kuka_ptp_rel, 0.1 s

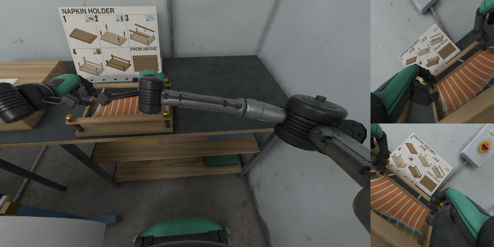R joints 74 16 -80 102 10 -81 76, 551 88 120, 38 6 -92, 92 13 38, 22, tips 15 28 124, 24 66 125, 6 65 125, -10 40 66, -22 39 59. L joints 72 83 -78 122 29 -36 64, 546 293 118, 38 -5 -92, -92 10 -38, 20, tips 15 -29 124, 24 -64 126, 6 -64 125, -10 -40 66, -22 -39 60. Torso joints 227. Base. Head -4 44. Camera 143 -6 470, 61 -5 -79, -7 -100 1

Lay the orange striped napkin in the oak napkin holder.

R: PTP_REL {A1 0.17, A2 0.16, A3 0.26, A4 0.30, A5 0.27, A6 -0.21, A7 -0.23}
R: GRIP(28.4)
R: SET_thumb({thumb_x 0.2, thumb_y -5.8, thumb_z 0.1})
R: SET_index({index_x 0.0, index_y 5.2, index_z 0.0})
R: SET_middle({middle_x -0.2, middle_y 5.2, middle_z 0.1})
L: PTP_REL {A1 0.38, A2 0.27, A3 0.25, A4 0.13, A5 1.04, A6 -0.12, A7 -0.79}
L: GRIP(25.9)
L: SET_thumb({thumb_x 0.1, thumb_y 4.9, thumb_z 0.2})
L: SET_index({index_x 0.1, index_y -5.8, index_z 0.4})
L: SET_middle({middle_x 0.0, middle_y -5.7, middle_z 0.1})
